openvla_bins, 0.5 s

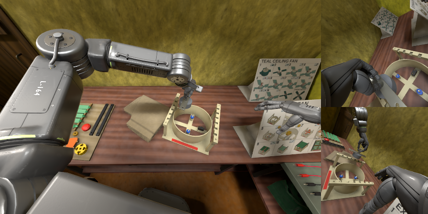R 388 46 406, -25 50 83, -45 -82 35, 81, tips 13 -10 103, 18 89 104, 3 90 105, -11 90 102, -24 88 86. L 123 -52 522, -1 66 75, -60 59 -53, 7, tips 13 -30 104, 21 -48 105, 5 -50 105, -9 -36 47, -18 -35 43. Base. Head 14 49. Camera 1419, 0 -66 -75

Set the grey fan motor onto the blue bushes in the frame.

128 128 128 128 128 128 255 128 128 128 128 128 128 128 128 128 128 128 128 128 128 128 156 188 189 128 135 137 0 128 128 128 128 128 128 128 128 128 128 128 128 128 128 128 128 128 128 128 128
